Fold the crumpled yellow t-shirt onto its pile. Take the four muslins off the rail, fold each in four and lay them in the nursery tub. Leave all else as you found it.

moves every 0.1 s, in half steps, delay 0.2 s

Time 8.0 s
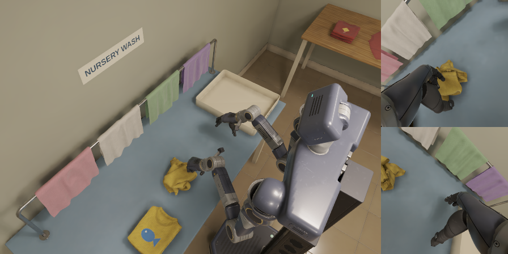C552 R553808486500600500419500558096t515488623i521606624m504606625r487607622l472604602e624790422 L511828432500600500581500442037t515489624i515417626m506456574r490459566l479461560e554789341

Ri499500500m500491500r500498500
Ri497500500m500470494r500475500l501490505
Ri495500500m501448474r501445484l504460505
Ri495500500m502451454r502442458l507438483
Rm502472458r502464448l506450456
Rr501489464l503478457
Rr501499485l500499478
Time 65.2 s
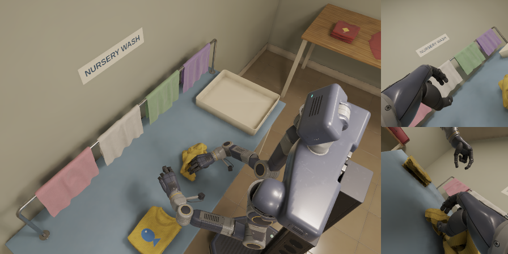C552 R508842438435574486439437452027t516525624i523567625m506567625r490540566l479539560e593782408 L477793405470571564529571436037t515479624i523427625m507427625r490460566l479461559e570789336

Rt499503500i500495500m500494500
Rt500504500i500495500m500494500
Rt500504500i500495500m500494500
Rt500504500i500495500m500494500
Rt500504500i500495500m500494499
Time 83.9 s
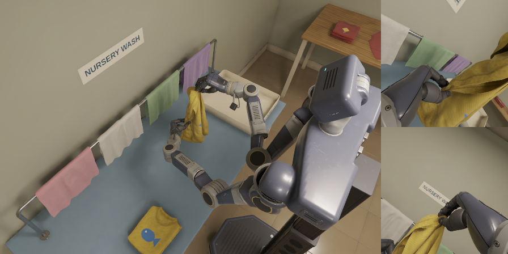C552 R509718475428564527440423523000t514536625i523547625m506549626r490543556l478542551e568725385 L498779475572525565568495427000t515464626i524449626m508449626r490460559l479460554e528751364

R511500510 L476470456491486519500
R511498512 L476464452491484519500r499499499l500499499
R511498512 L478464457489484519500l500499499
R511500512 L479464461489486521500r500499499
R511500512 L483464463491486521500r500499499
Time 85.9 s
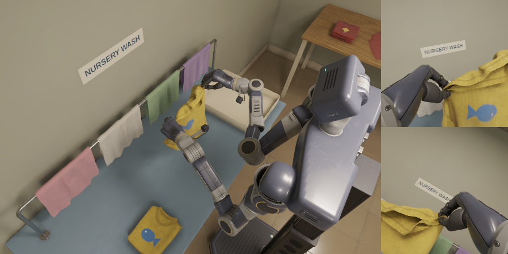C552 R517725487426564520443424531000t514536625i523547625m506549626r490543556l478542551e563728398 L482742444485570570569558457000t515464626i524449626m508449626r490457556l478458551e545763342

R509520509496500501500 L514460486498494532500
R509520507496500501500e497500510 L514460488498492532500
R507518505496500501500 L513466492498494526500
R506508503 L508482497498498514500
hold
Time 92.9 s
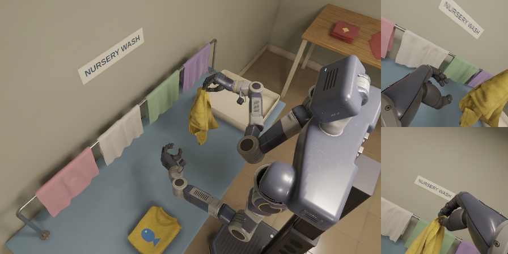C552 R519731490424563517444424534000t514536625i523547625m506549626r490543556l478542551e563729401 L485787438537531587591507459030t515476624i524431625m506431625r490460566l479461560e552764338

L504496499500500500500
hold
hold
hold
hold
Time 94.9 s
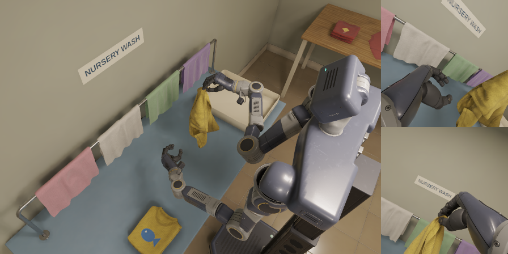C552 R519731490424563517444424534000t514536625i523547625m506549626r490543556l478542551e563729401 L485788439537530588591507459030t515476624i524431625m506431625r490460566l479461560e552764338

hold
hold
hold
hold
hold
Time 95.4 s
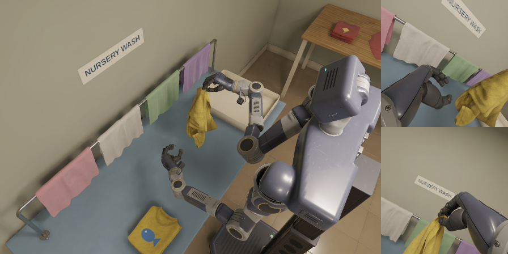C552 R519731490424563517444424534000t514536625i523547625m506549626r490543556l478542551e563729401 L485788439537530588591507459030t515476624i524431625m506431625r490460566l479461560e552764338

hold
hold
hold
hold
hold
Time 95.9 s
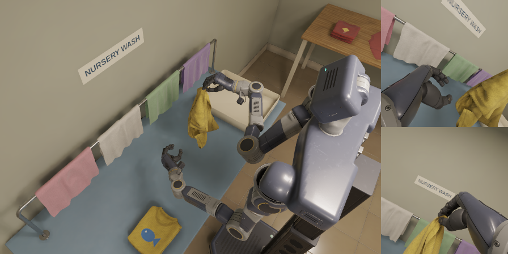C552 R519731490424563517444424534000t514536625i523547625m506549626r490543556l478542551e563729401 L485788439537530588591507459030t515476624i524431625m506431625r490460566l479461560e552764338

hold
hold
hold
hold
hold
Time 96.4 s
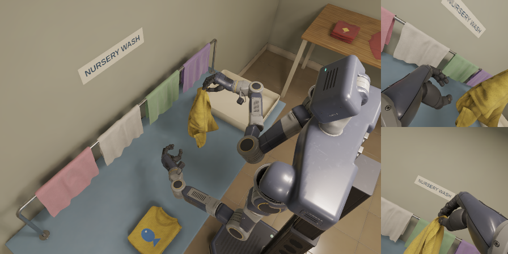C552 R519731490424563517444424534000t514536625i523547625m506549626r490543556l478542551e563729401 L485788439537530588591507459030t515476624i524431625m506431625r490460566l479461560e552764338

hold
hold
hold
hold
hold
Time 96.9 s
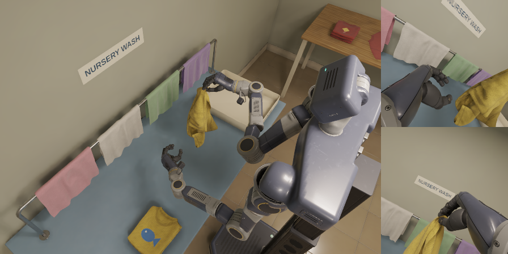C552 R519731490424563517444424534000t514536625i523547625m506549626r490543556l478542551e563729401 L485788439537530588591507459030t515476624i524431625m506431625r490460566l479461560e552764338

hold
hold
hold
hold
hold
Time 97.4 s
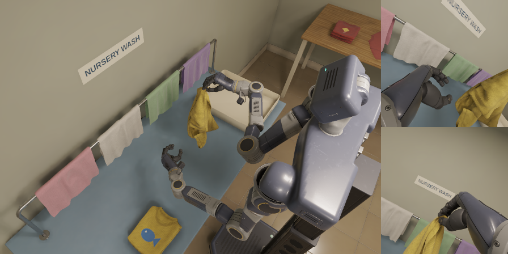C552 R519731490424563517444424534000t514536625i523547625m506549626r490543556l478542551e563729401 L485788439537530588591507459030t515476624i524431625m506431625r490460566l479461560e552764338

hold
hold
hold
hold
hold
hold
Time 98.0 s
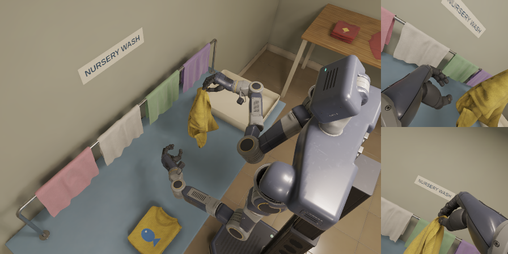C552 R519731490424563517444424534000t514536625i523547625m506549626r490543556l478542551e563729401 L485788439537530588591507459030t515476624i524431625m506431625r490460566l479461560e552764338

hold
hold
hold
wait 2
R495478493500500502500
R486456488501502504500
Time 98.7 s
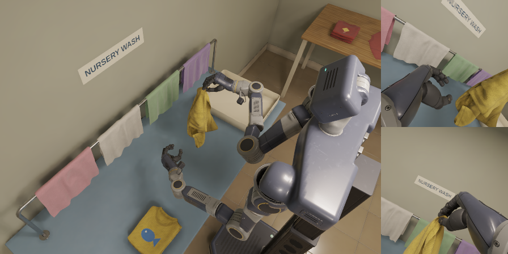C552 R519731490424563517444424534000t514536625i523547625m506549626r490543556l478542551e563729401 L485788439537530588591507459030t515476624i524431625m506431625r490460566l479461560e552764338

R482448485501502504500
R482448483501500504500e489474488
R484450484501500504500e489470488
R486450486501502504500e492472487
R484450486501502504500e493476489
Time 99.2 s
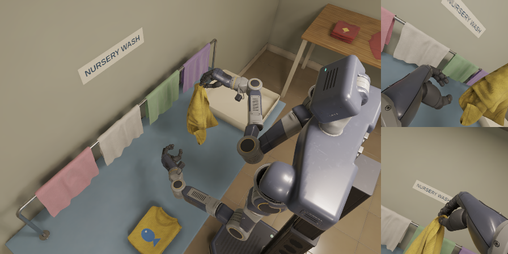C552 R514719486423561518447422534000t514536625i523547625m506549626r490543556l478542551e561723397 L485788439537530588591507459030t515476624i524431625m506431625r490460566l479461560e552764338

R484450486501500506500e491476489
R486448486503500506500e491472489
R484448486503502505500
R484450484501502506500
R486450484501500506500
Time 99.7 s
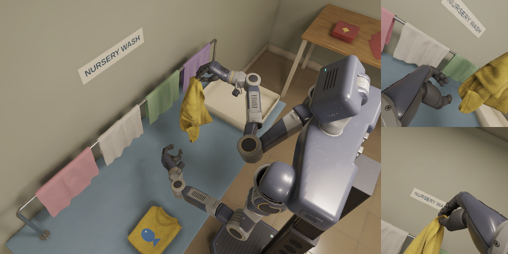C552 R509705483420557519451420533000t514536625i523547625m506549626r490543556l478542551e559716393 L485788439537530588591507459030t515476624i524431625m506431625r490460566l479461560e552764338

R486450484503500506500
R484450486e496472487
R484450486501502504500e496466485
R486450486501502506500
R486450484503500506500
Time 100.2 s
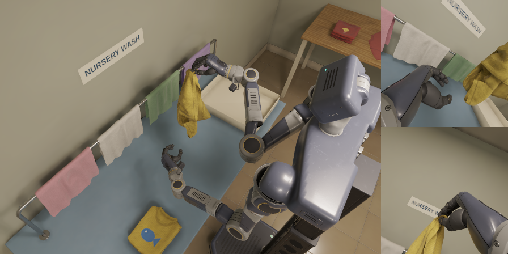C552 R503691479418553521455417532000t514536625i523547625m506549626r490543556l478542551e558709389 L485788439537530588591507459030t515476624i524431625m506431625r490460566l479461560e552764338

R488452484503500506500
R495470491
hold
R504498501
hold
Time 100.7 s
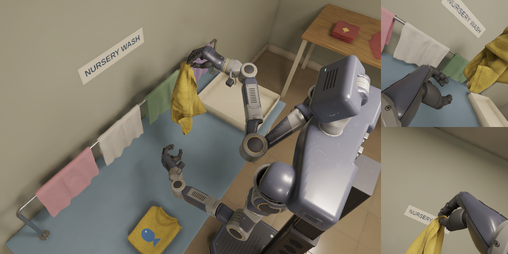C552 R500681475416549522458415531000t514536625i523547625m506549626r490543556l478542551e558705388 L485788439537530588591507459030t515476624i524431625m506431625r490460566l479461560e552764338

hold
Re501522508
Re505560525
Re509582540
Re513586548
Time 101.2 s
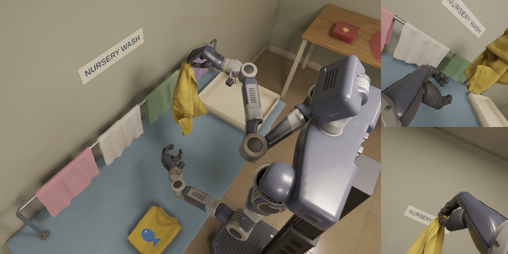C552 R500681475416549522458415531000t514536625i523547625m506549626r490543556l478542551e559711390 L485788439537530588591507459030t515476624i524431625m506431625r490460566l479461560e552764338

Re517580553
Re520574557
Re524568560
Re526560562
R502498498e526552562
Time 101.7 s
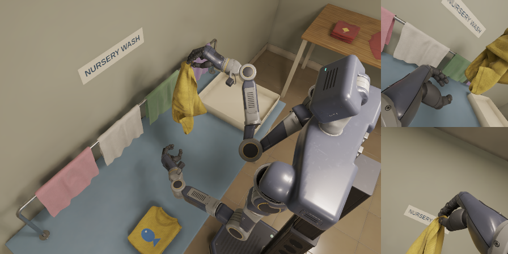C552 R500681476416549522458415531000t514536625i523547625m506549626r490543556l478542551e564732405 L485788439537530588591507459030t515476624i524431625m506431625r490460566l479461560e552764338

Re528546562
Re529540565
Re530534563
Re528528560
Re530524561
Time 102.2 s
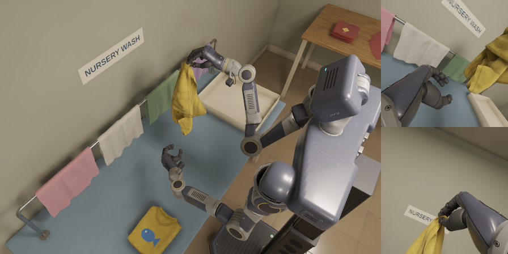C552 R499681476416549522458415531000t514536625i523547625m506549626r490543556l478542551e572744422 L485788439537530588591507459030t515476624i524431625m506431625r490460566l479461560e552764338

Re530518561
R504498499e521512541
Re508504517
hold
hold
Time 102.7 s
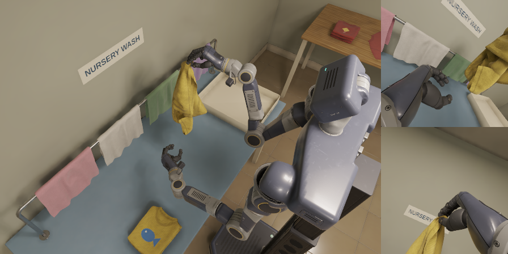C552 R500681476416549522458415531000t514536625i523547625m506549626r490543556l478542551e578748434 L485788439537530588591507459030t515476624i524431625m506431625r490460566l479461560e552764338

hold
hold
hold
hold
hold
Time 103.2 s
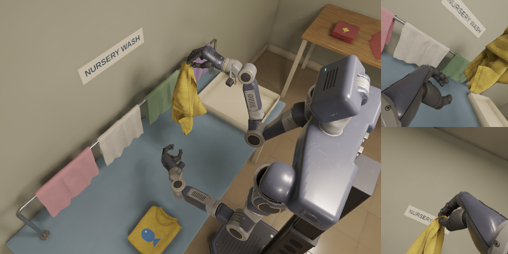C552 R500681475416549522458415531000t514536625i523547625m506549626r490543556l478542551e577748434 L485788439537530588591507459030t515476624i524431625m506431625r490460566l479461560e552764338

hold
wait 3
Le504500513
hold
L506500501e508500517
Le509500519
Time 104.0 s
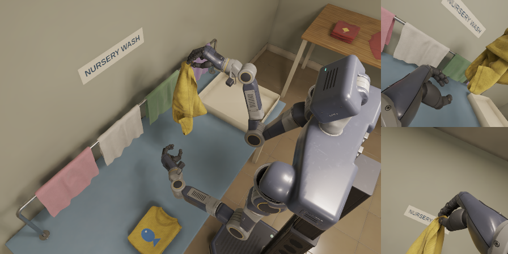C552 R500681475416549522458415531000t514536625i523547625m506549626r490543556l478542551e577748434 L485788439537530588591507459030t515476624i524431625m506431625r490460566l479461560e553764340

hold
Le506500517
hold
Le505498519
Le507498523
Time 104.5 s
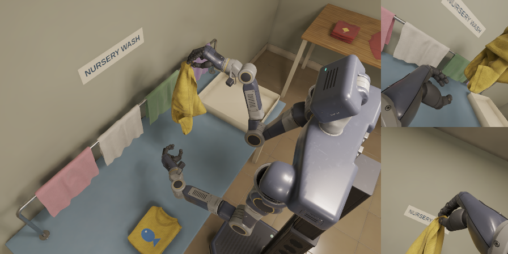C552 R500681476416549522458415531000t514536625i523547625m506549626r490543556l478542551e577748434 L485789439537530588591506459030t515476624i524431625m506431625r490460566l479461560e556764344

Le507498521
Le505498521
Le505498523
Le507496523
Le507496525
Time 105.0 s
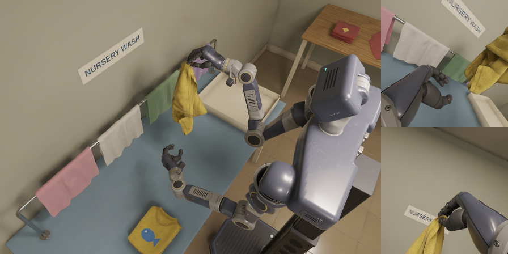C552 R500681476416549522458415531000t514536625i523547625m506549626r490543556l478542551e578748434 L485788439537530588591507459030t515476624i524431625m506431625r490460566l479461560e558764349

Le506494529
Le508494531
Le507492533
Le507490537
Le506488541
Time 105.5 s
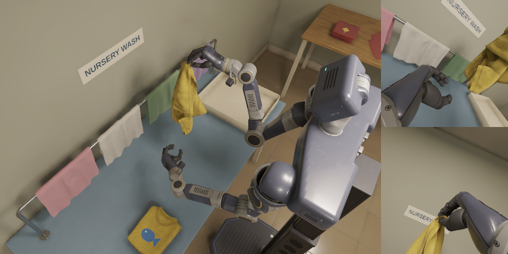C552 R500681476416549522458415531000t514536625i523547625m506549626r490543556l478542551e578748434 L485788439537530588591507459030t515476624i524431625m506431625r490460566l479461560e561762356

R502500498 L504498499502500502500e509490536
L515490494506496513500e522498503
L524482489513490522500e534508470
L526480485515488526500
L526478487515488526500
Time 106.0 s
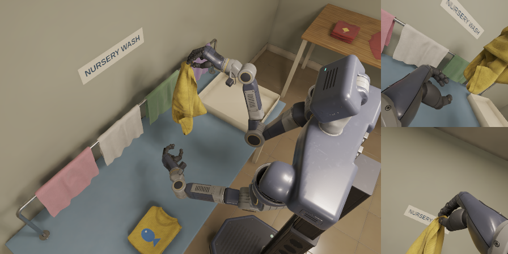C552 R499681476416549522458415531000t514536625i523547625m506549626r490543556l478542551e578748434 L487787438533529590591514462030t515476624i524431625m506431625r490460566l479461560e567762358

L526478489515488524500
L525478493517490525500
L525478495517490527500
L527478496515488526500
L529478496515488526500
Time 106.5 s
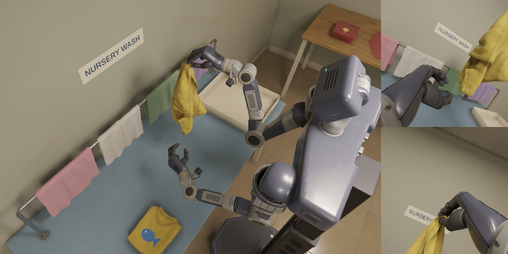C552 R500681475416549522458415531000t514536625i523547625m506549626r490543556l478542551e578748434 L492781436516522596588541476030t515476624i524431625m506431625r490460566l479461560e575762352

L527476498515488526500
L523476497515490526500
L520476499515490526500
L520478501517488527500
L522476503517490527500
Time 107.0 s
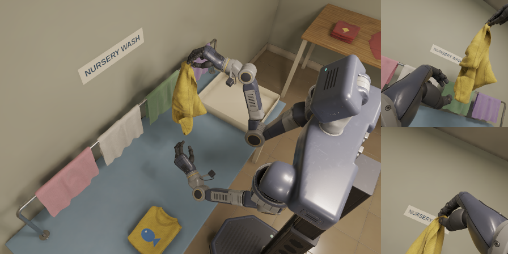C552 R500681476416549522458415531000t514536625i523547625m506549626r490543556l478542551e578748434 L498774435500511599576564493030t515476624i524431625m506431625r490460566l479461560e582758361

L522476503515490526500e498494516
L523474505515490524500e496494514
L523474507515488524500e494494517
L523474509515488526500e488498512
L523474509515490526500e486500514
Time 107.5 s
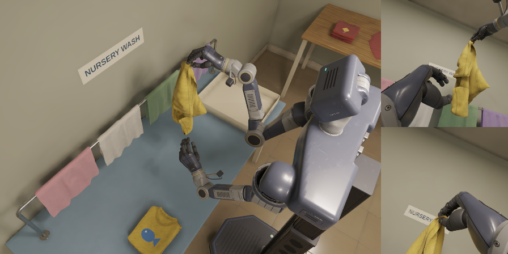C552 R500681476416549522458415531000t514536625i523547625m506549626r490543556l478542551e578748434 L503767437488495599558581511030t515476624i524431625m506431625r490460566l479461560e583756366

L523474511515490526500e483496522
L520472513517488527500e480494526
L522472515517490527500
L524472517515490526500
L520474515513490524500
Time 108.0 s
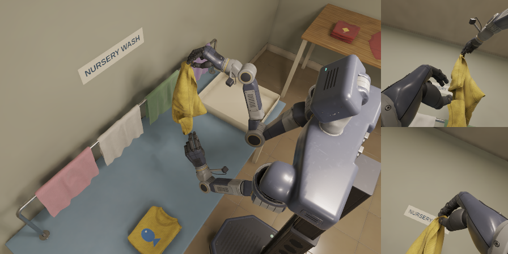C552 R500681476416549522458415531000t514536625i523547625m506549626r490543556l478542551e578748434 L508760440481476595534590529030t515476624i524431625m506431625r490460566l479461560e579754371

L511484508508494513500
L504494499
hold
hold
hold
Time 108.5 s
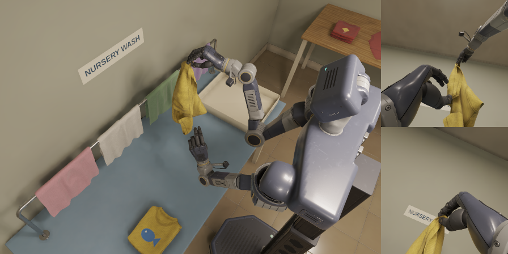C552 R500681476416549522458415531000t514536625i523547625m506549626r490543556l478542551e578748434 L511755443479467592519591537030t515476624i524431625m506431625r490460566l479461560e576753375

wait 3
L498498500
L486488516
L473478535
L470478540
L475480537
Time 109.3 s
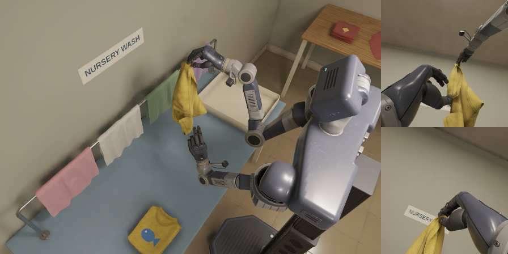C552 R500681476416549522458415531000t514536625i523547625m506549626r490543556l478542551e578748434 L509753446479467592520591537030t515476624i524431625m506431625r490460566l479461560e573752378

L481482532
L488484527
L492486525
L495486523
L497488522
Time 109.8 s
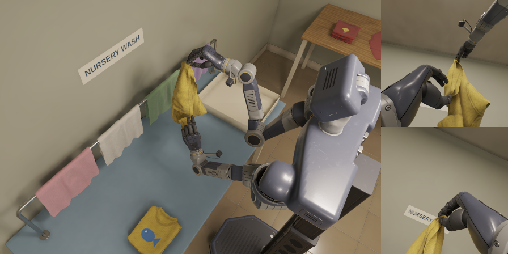C552 R500681476416549522458415531000t514536625i523547625m506549626r490543556l478542551e578748434 L503749456479467592520591537030t515476624i524431625m506431625r490460566l479461560e566748384

L501492518
L503496508
L502496500
hold
hold
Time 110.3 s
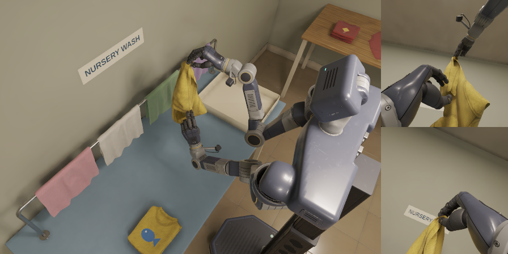C552 R500681476416549522458415531000t514536625i523547625m506549626r490543556l478542551e578748434 L502747461479467592520591537030t515476624i524431625m506431625r490460566l479461560e564747386

hold
hold
hold
hold
hold
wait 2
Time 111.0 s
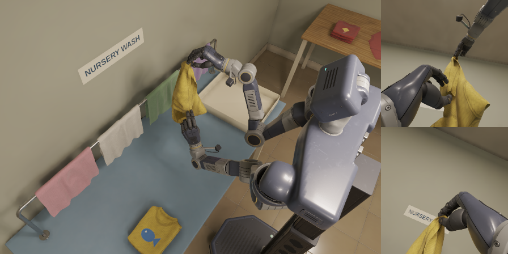C552 R500681476416549522458415531000t514536625i523547625m506549626r490543556l478542551e578748434 L502747461479467592520591537030t515476624i524431625m506431625r490460566l479461560e564747386

hold
L502498498t500495500i500505500m500505500
L502498500
L502496502t500495500i500505500m500505500
Lt500495500i500505500m500505500
L500496500t500496500i500505500m500505500
L500496500t500495500i500505500m500505500
L502496500t500495500i500506500m500505500
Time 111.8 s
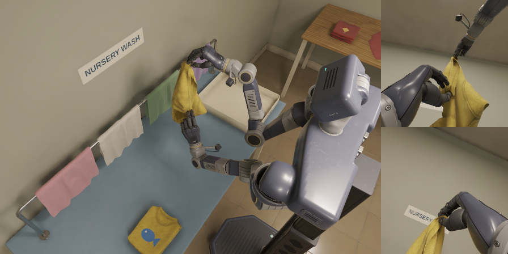C552 R500681476416549522458415531000t514536625i523547625m506549626r490543556l478542551e578748434 L502746462479467592520591537014t515468625i524439626m506439625r490460566l479461560e564746386

L502496498t500495500i500506500m500505500
L502496498t500495500i500506500m500505500
L500496498t500495500i500506500m500505500
L500494498t500495500i500506499m500505500
Lt500494500i500506499m500505500
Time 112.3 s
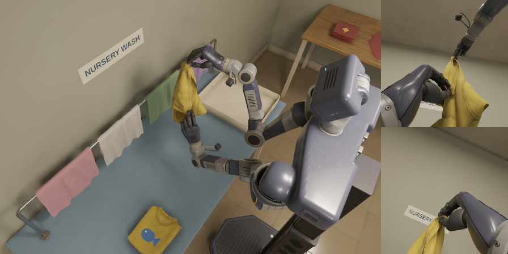C552 R500681476416549522458415531000t514536625i523547625m506549626r490543556l478542551e578748434 L502746462479467592520591537000t515461625i524447626m506447626r490460566l479461560e564746387

L502496498t500493499m500506499
L503496496t500494498i499503499m500503498
L503496496t501487496i498506498m499507497r500500499l500500499
Lt501480493i497508497m499510495r500500497l500500497
Lt502477491i496510496m499511494l501500497
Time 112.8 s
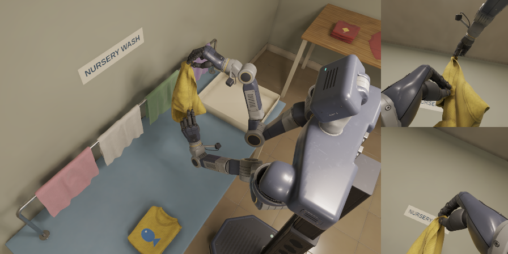C552 R500681476416549522458415531000t514536625i523547625m506549626r490543556l478542551e578748434 L502745462479467592520591537000t515461626i525451625m507449627r490460566l479461559e564746387

Lr500500497
Lr500500497l501499498
R502500498 L501498494498500500500r500500497l500500498
R510508503 L497494475488498500500r500500497l500500498
R519518511498500498500 L494488455476494501500r500500497l500500498
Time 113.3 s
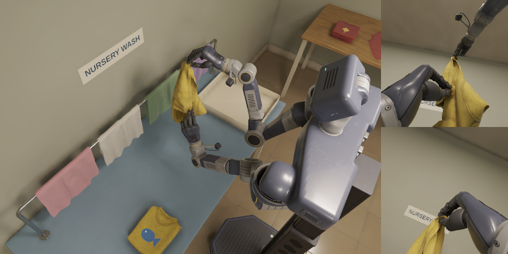C552 R500681476416549522458415531000t514536625i523547625m506549626r490543556l478542551e578748434 L502745462479467592520591537000t515460625i524452625m508449626r490460561l479460555e565746387

R522524513 L494482445470492500500l500499498
R524526513500500498500 L492480444470492498500r500499498l500499498
R522530513500500498500 L487476448470490498500l500499498
R520532515498500498500 L482474453468490500500r499499499
R518536515498500498500 L479474459470490498500r499499499l500499499
